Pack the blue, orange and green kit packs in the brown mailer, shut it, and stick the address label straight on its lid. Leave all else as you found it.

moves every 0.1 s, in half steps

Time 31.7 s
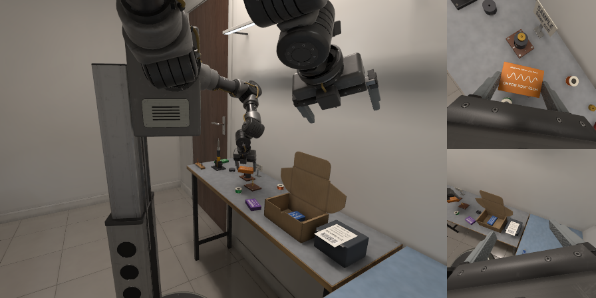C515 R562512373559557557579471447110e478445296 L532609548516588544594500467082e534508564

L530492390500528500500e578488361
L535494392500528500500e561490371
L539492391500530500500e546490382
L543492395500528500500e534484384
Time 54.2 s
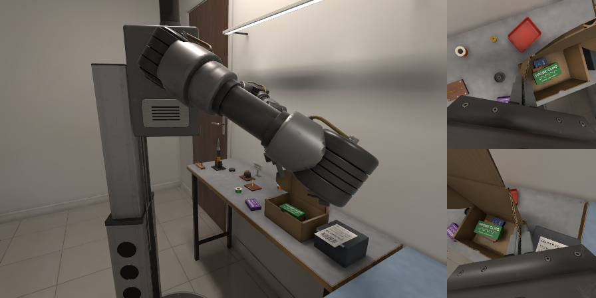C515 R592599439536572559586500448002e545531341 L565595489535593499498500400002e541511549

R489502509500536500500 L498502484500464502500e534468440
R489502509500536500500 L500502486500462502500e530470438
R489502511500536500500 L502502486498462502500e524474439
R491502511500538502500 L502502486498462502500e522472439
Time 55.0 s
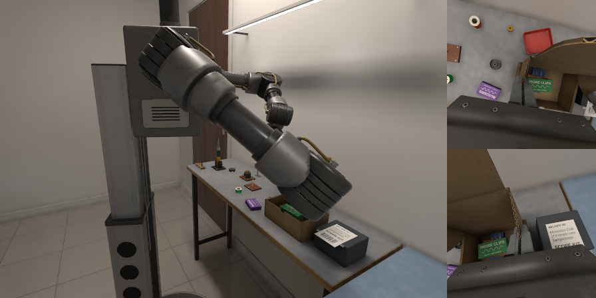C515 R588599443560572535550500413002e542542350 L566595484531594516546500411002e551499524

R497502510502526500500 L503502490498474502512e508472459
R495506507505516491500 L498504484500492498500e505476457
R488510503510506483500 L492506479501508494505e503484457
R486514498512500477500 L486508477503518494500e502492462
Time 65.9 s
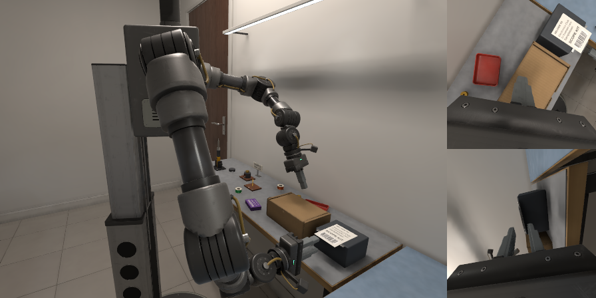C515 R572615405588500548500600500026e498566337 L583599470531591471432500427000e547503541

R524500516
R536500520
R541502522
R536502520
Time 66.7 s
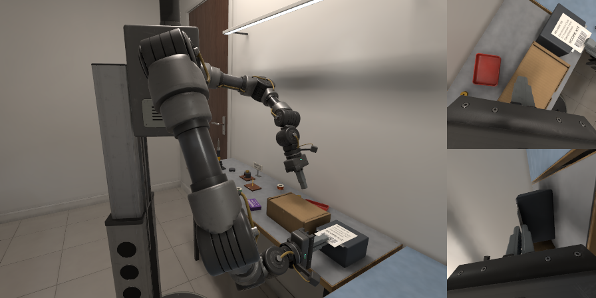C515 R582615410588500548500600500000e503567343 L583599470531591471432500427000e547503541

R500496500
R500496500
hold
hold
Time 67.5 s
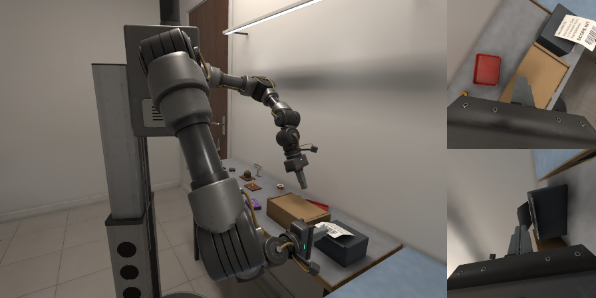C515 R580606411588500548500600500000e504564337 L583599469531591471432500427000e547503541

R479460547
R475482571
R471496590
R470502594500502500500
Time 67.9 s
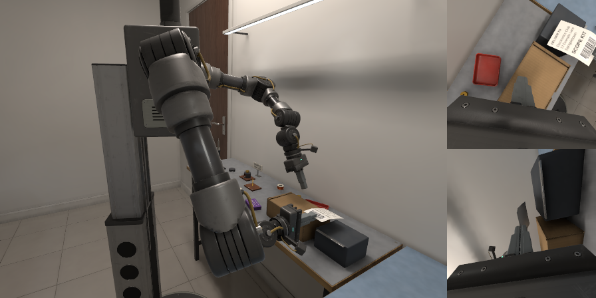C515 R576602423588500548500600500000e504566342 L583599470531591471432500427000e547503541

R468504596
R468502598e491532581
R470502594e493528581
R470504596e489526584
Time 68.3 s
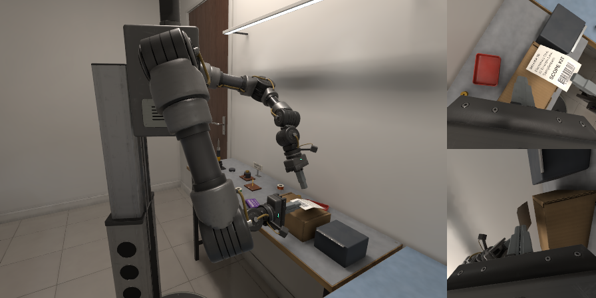C515 R568603445588500547500600500000e502573358 L583599469531591471432500427000e547503541

R474504581500502500500e484522572
R479502565e486516560
R486500538
R494502517
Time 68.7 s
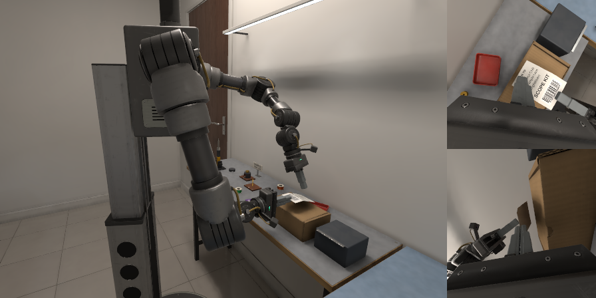C515 R565603456589500546500600500000e499576370 L583599470531591471432500427000e547503541

hold
R500500500
hold
hold
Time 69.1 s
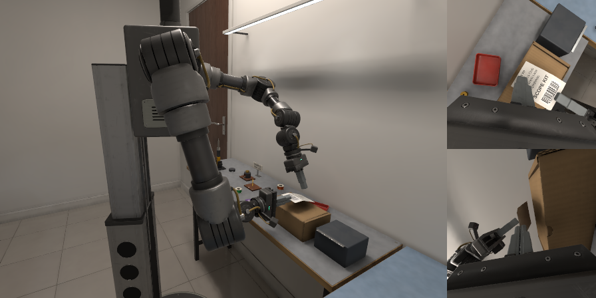C515 R565603457589500546500600500000e499576370 L583599470531591471432500427000e547503541

hold
R498510500498500502500 L501514492
R498522498498498504500 L502530482
R498526500495498511500 L503542475
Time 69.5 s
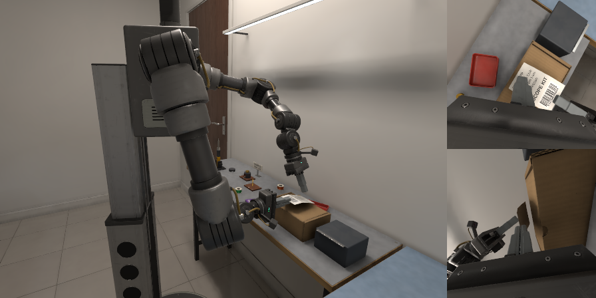C515 R564606457588502547498600499000e499576371 L583603467531591471432500427000e547505539

R500520500492500517500 L505544475
R500512500490500519500 L502542482
R498510498490500517500 L499534492
R498506498493500511500 L498524500
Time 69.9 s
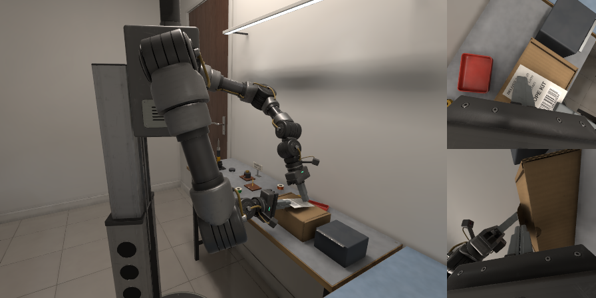C515 R564609456587516546486599492000e500576368 L584611464531591471432500427000e547512534

L500516502
L500514500
L500510500
L500508500
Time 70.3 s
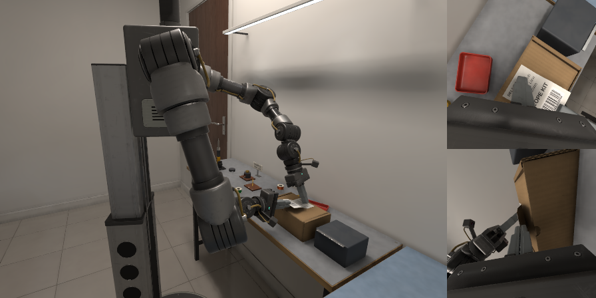C515 R564609457587517546485599492000e500575367 L584613464531590471432500427000e546513533

R500500500500500500513
hold
hold
hold
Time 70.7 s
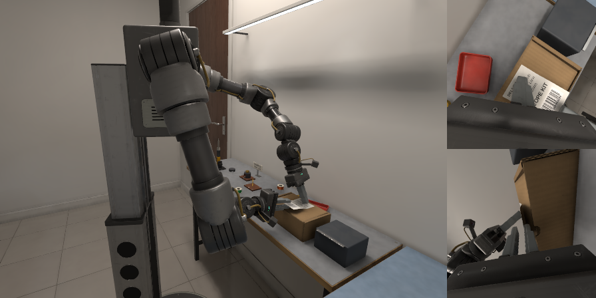C515 R564609456587517546485599492013e500576368 L584613464531590471432500427000e546514533

hold
hold
R485496492
R470492483500500500506
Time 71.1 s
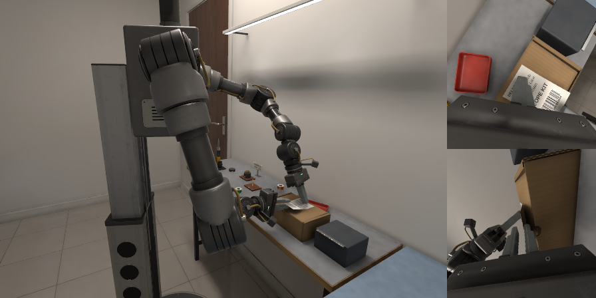C515 R563608456587517546485599492013e500576367 L584613464531590471432500427000e546514533

R450488469
R445480460500500500521 L500504502
R440470450e472494445 L496492498
R439462442500500500527 L485480494
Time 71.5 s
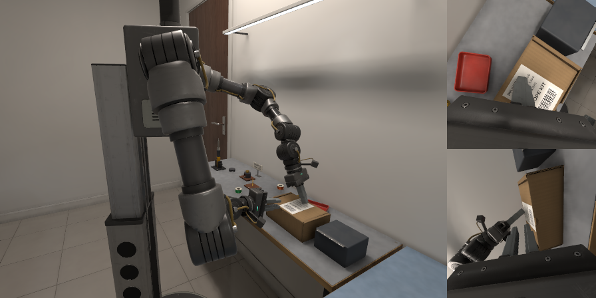C515 R551603447587518546484598491013e494575358 L583612464531591471432500427000e546513533

R449468451e464492448 L466484482
R464476466e460496464 L449500473
R482488484e472498483 L460512480
L483516494
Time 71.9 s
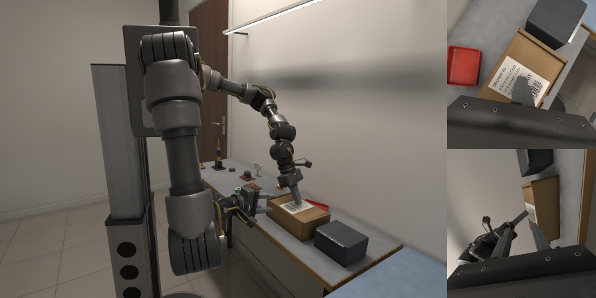C515 R544599440587518546485598491040e487574350 L575612460531591471432500427000e546514533

L500516500
L502514500
L500506500
hold
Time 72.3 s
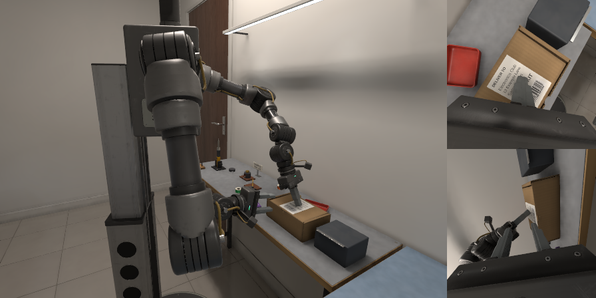C515 R545599441587518546485598491040e487574350 L576613460532590471432500426000e546515532

hold
hold
hold
L498504500
L492492497
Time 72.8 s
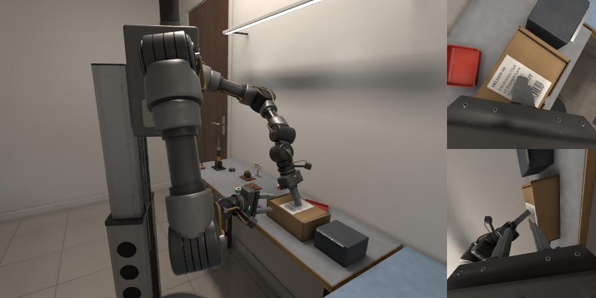C515 R545599441587518546485598491040e487574350 L576613460532590471432500426000e546515532

L481480492
L464484482
L451500475
L462512480e500512482
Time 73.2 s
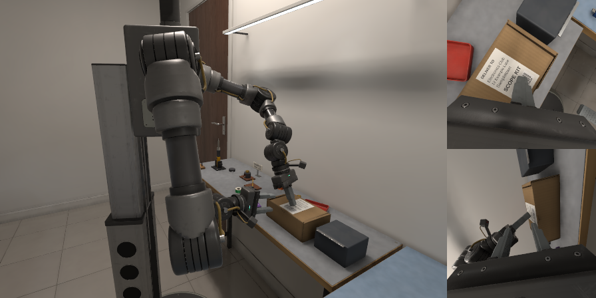C515 R545599441587518546485598491040e487574350 L568611456531590471432500427000e546515531

L485516492
L498514498
L500512500
L500506502
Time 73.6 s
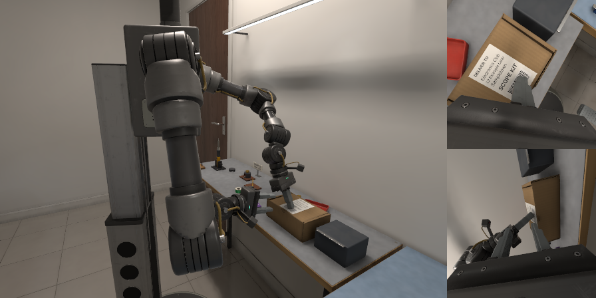C515 R545599441587518546485598491040e487574350 L567613455531590471432500427000e546517530

hold
hold
hold
hold
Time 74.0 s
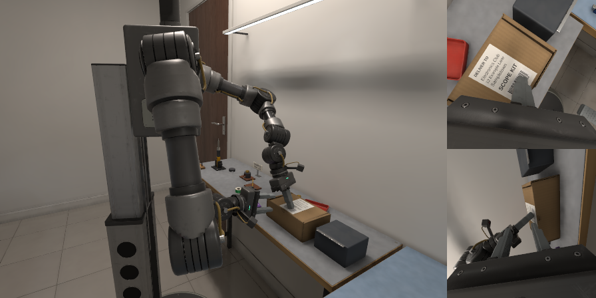C515 R545599441587518546485598491040e487574350 L567613455531590471432500427000e546517530

L500478504
L495452511500498500519
L487432530500498500500
L471432551500500500536
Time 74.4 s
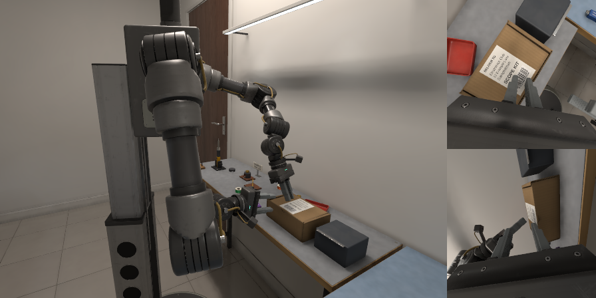C515 R545599440587518546485598492040e487574350 L565604459532590471433500426023e547511533

L465432570
L463436572500500502518
L470446562e488448558
L477458547
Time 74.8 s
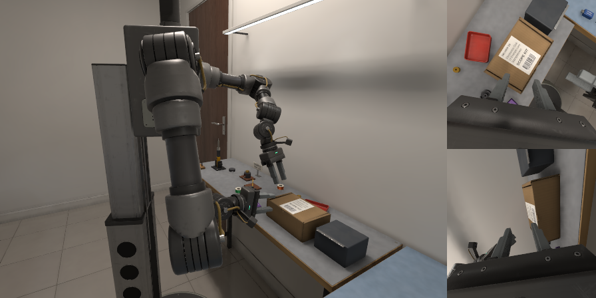C515 R545599441587518546485598491040e487574350 L558592473531590471433500426048e544501548

L485476530
L491488513
hold
L500500502
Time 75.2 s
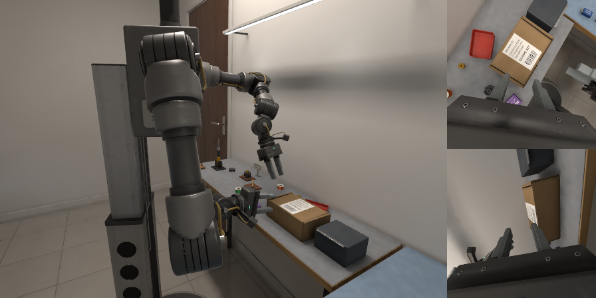C515 R545599441587518546485598491040e487574350 L557589476531591471433500426048e543497552

hold
hold
hold
hold
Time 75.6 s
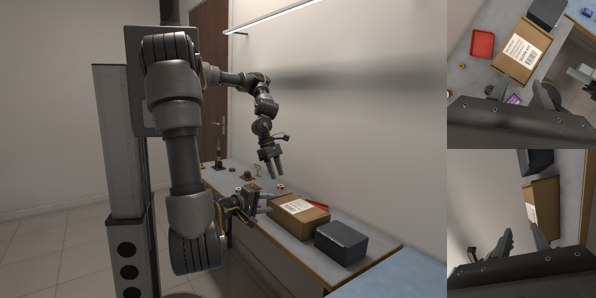C515 R545599441587518546485598491040e487574350 L557589476531591471433500426048e543498552

hold
hold
hold
hold
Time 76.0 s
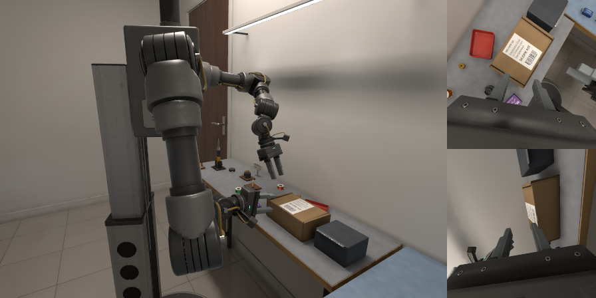C515 R545599441587518546485598491040e487574350 L557589476531591471433500426048e543498552

done
